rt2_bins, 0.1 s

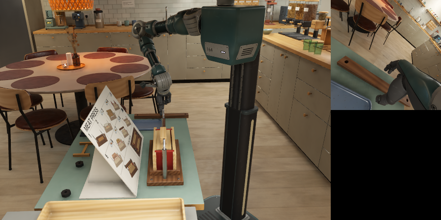R 146 -345 39, 1 0 -100, -57 -82 0, 74, tips 15 2 124, 24 91 126, 6 91 126, -10 40 66, -21 39 60. Base. Camera 913 835 622, -52 -77 -38, -82 57 -2

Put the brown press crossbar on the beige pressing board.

0 128 128 123 128 128 128 115 128 131 128 128 125 128 128 125 128 128 128 128 128 128 128 128 128 128
